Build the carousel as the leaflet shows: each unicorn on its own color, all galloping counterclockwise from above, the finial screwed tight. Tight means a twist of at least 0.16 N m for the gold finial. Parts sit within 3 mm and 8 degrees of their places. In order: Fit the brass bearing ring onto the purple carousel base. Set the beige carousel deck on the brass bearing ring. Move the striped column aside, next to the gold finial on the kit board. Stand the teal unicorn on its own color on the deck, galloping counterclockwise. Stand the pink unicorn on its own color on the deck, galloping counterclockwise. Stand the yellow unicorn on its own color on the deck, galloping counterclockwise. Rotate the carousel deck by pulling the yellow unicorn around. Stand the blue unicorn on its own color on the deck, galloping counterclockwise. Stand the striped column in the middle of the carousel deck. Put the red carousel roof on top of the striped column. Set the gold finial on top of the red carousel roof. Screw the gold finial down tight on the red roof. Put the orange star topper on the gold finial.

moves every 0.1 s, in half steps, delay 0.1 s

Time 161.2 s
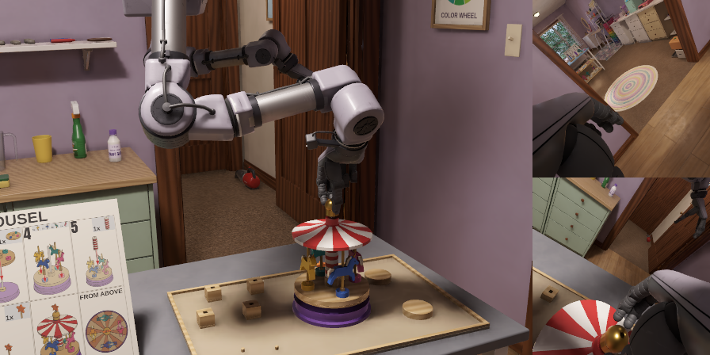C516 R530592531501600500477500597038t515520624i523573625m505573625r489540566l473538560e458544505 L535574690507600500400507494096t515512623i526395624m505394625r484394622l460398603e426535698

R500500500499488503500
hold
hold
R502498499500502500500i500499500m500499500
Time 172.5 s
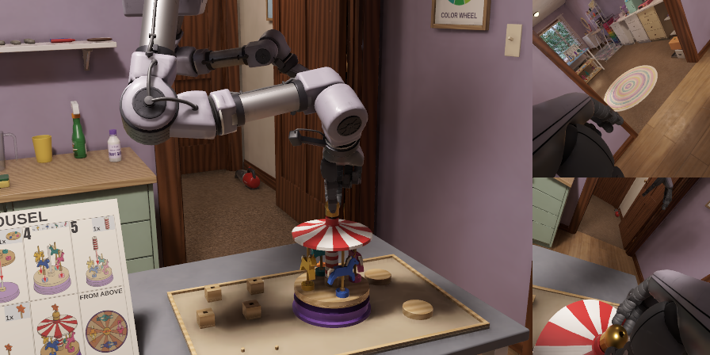C516 R531593531499600499524501597022t514527624i522565625m505563625r489540562l473537556e448540500 L535574690507600499400507494096t515512623i526395624m505394625r484394622l460398603e426535699

R501502502501608497500t503518495i499491497m500491497r500501497l500500498
R500502500499608498500r500501497l500501498
R500502500499610498500l500501498
R501502502497608499500r500501498l500501498
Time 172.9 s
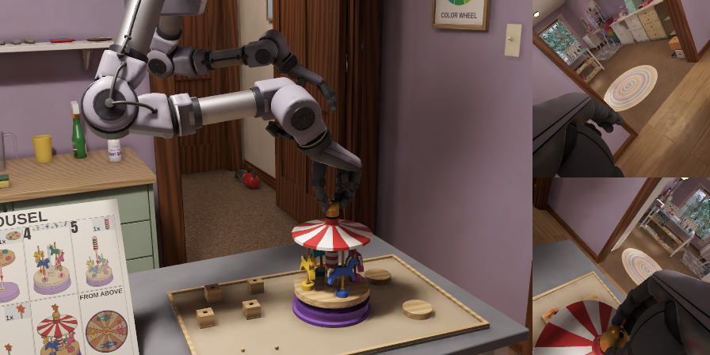C516 R531592531499600500586501551021t514527624i522564625m505563625r488541558l473538554e431542513 L535574690507600500400507494096t515512623i526395624m505394625r484394622l460398603e426535699

R501502502497586499500
R501502502497562499500
R500502500498536501500i499493498r500501499l500501499
hold
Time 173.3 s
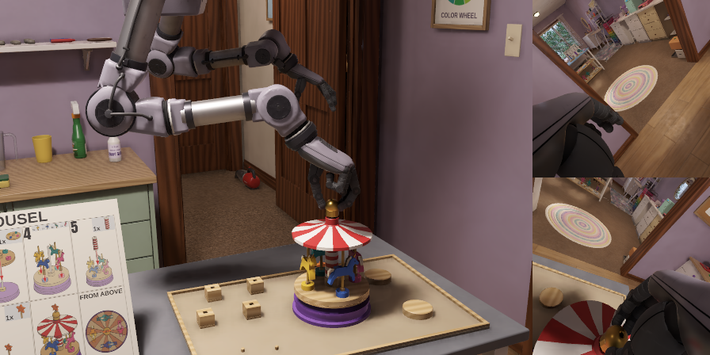C516 R531592531500600501599500489021t514527624i522564625m505563625r488542556l473539552e426546543 L535574690507600500400507494096t515512623i526395624m505394625r484394622l460398603e426535698

hold
hold
R501502502500496500500t503514496i500494498m500494497
R501502502500494500500t501505499i500498499m500498499
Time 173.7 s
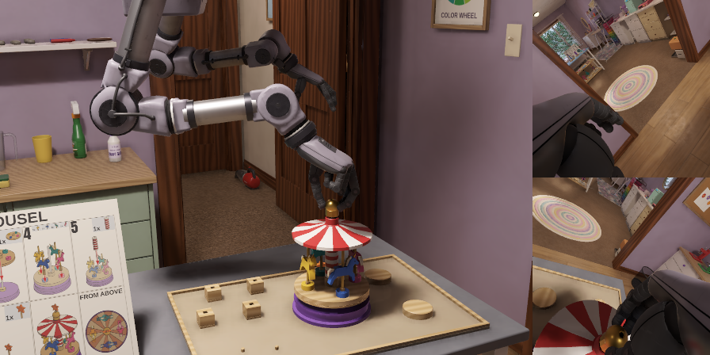C516 R531593531500600500599500484021t514527624i522564625m505563625r488543556l472540551e427546546 L535574690507600500400507494096t515512623i526395624m505394625r484394622l460398603e426535698

R500502500500494500500t500499500i500501500m500501500
R501502502500490500500
R499502503500474500500i500501500m500501500
R498502501500452500500t500499500i500501500m500501500
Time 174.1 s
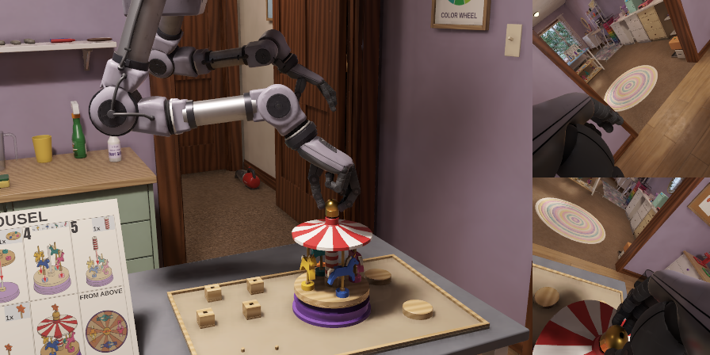C516 R531593531500600500599500489024t514525624i522565625m505564625r488543556l472540551e427546543 L535574690507600500400507494096t515512623i526395624m505394625r484394622l460398603e426535698

R499500498500424500500t500498500i500503500m500503500
R499500498502404499500t500494500i501506500m500508500r500499503l500499502
R500500500503394501500t500496500i501506501m500508500r500499505l500499504
R500498500503390501500m500505500r500499505l501498505
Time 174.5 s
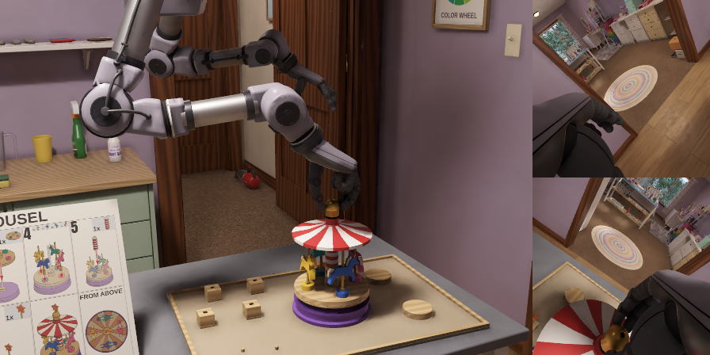C516 R531593531500600499592500539031t514523624i522569625m505568625r488543556l472539552e429543520 L535574690507600500400507494096t515512623i526395624m505394625r484394622l460398603e426535699

R502498499503392501500t501500500m500501500r500499506l500499505
R499498498503390501500r500499505l500499504
R500498500503390501500r500499504
R502498499503394501500
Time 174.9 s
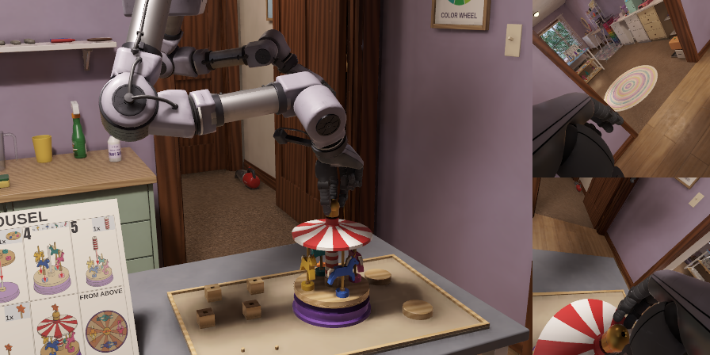C516 R530593531500600499535501594037t515520624i523573626m505573625r489541564l473538558e445539500 L535574690507600500400507494096t515512623i526395624m505394625r484394622l460398603e426535698

R503498501501414502500l500500501
R501498502501436502500
R500500500501466502500
hold
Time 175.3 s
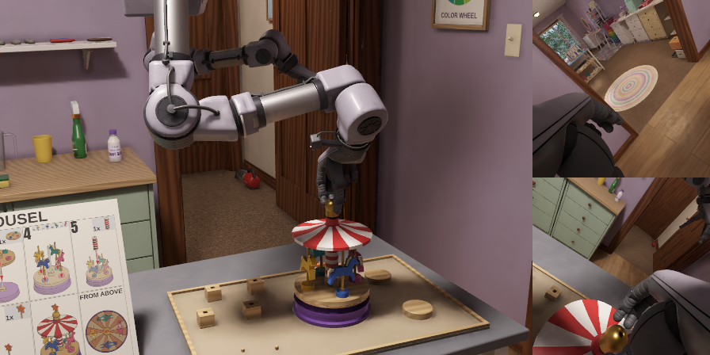C516 R530593532501600500472500596037t515520624i523573626m505573625r489540566l473537559e460545507 L535574690507600500400507494096t515512623i526395624m505394625r484394622l460398603e426535698

hold
hold
R500498500t500502500i500497500m500499500
R500496500498502501500t500505500i499494500m500495500
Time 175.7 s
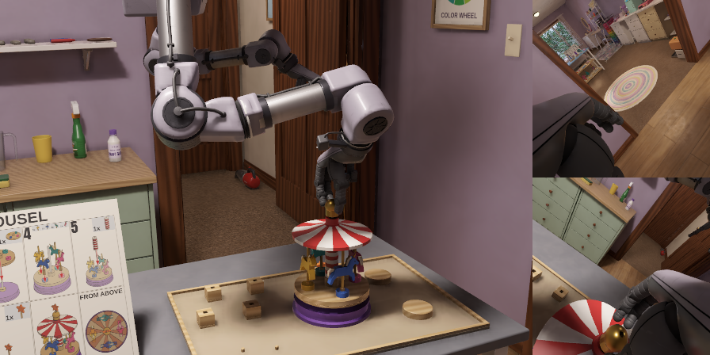C516 R531593531500600500467500595037t515520624i523573626m505573625r489540566l473537560e462545508 L535574690507600500400507494096t515512623i526395624m505394625r484394622l460398603e426535698

R500498500498504501500i499494500
R498500501500504500500t500504500i499494500m500495500
R499500498500504500500t500504500i499494500m500495500
R500500500500504500500t500499500i499493499m500495500
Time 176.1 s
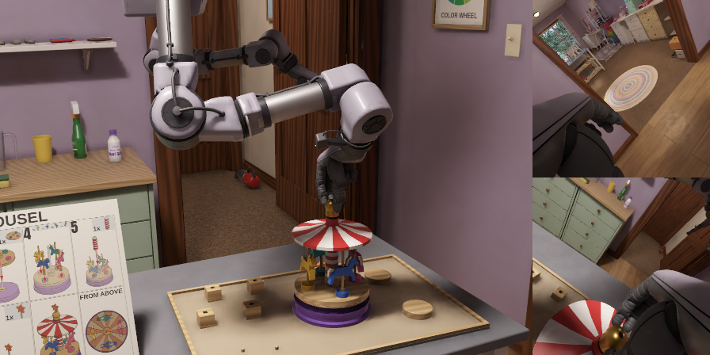C516 R530592531500600500470500595026t515525624i522565626m505567625r489540566l473537560e462545508 L535574690507600500400507494096t515512623i526395624m505394625r484394622l460398603e426535698

R500500500500504500500i500498499m500495500
Rm500495500
R502500499500502500500t500502500i500498500m500500499
R502502499500508500500t501509498i499493498m500497498r500500499l500500499
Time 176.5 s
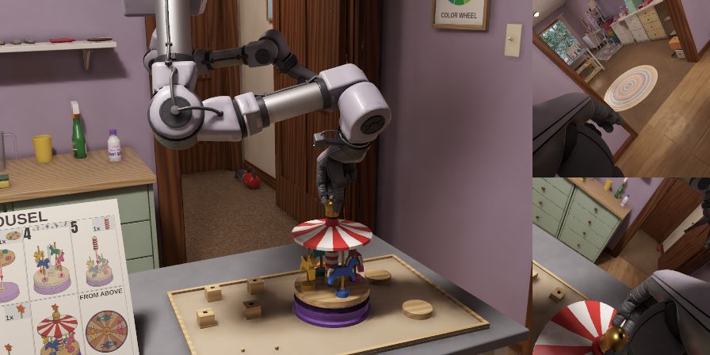C516 R530592531500600500472500596025t515524624i522564625m505563626r489540566l473537560e461545507 L535574690507600500400507494096t515512623i526395624m505394625r484394622l460398603e426535699

R502502499500526500500t501517496i499490497m500493497r500500497l500500497
R500502500500546500500t501518495i499489496m500492497
R499502498499574498500t502519495i499488497m500492497r500500497l500500497
R500502500499596498500r500500497l500500498
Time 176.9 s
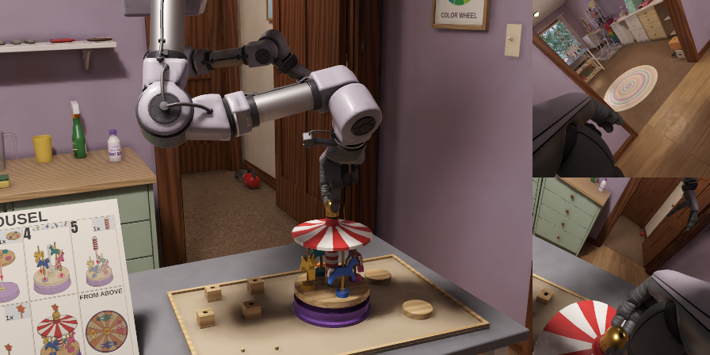C516 R530593532499600500496500600021t514527624i522563625m505562625r489540563l473537557e457543504 L535574690507600500400507494096t515512623i526395624m505394625r484394622l460398603e426535699

R500502500499608498500l500500498
R500504500501610497500i499488496r500500497l500500498
R500504500501608497500
R499502498499608498500t503519494r500501497l500501498
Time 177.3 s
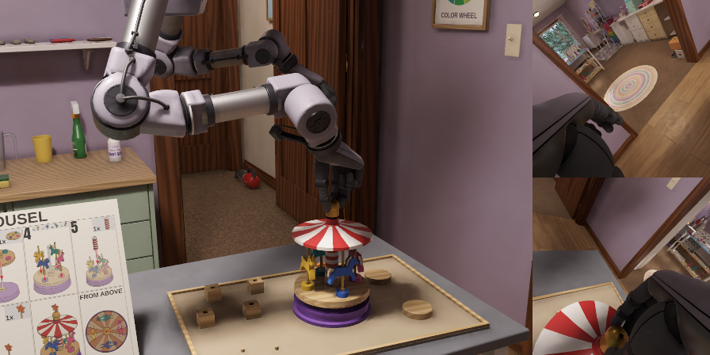C516 R531593532499600500568500574021t514527624i522563626m505562625r489540559l473537554e438539502 L535574690507600500400507494096t515512623i526395624m505394625r484394622l460398603e426535699

R500502500497608499500
R500504500497604499500
R498502501498586501500r500501499l500501499
R498502501498564501500
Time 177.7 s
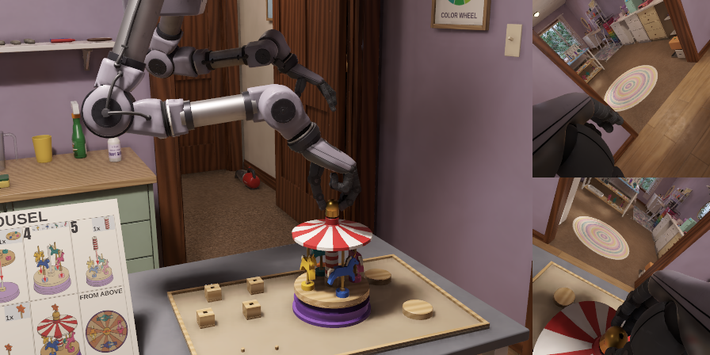C516 R531593531500600501600500505020t514527624i522563626m505562625r488541557l473538552e427545531 L535574690507600500400507494096t515512623i526395624m505394625r484394622l460398603e426535698

R498502501498534501500
R498502501498514501500r500501499l500501499
hold
hold
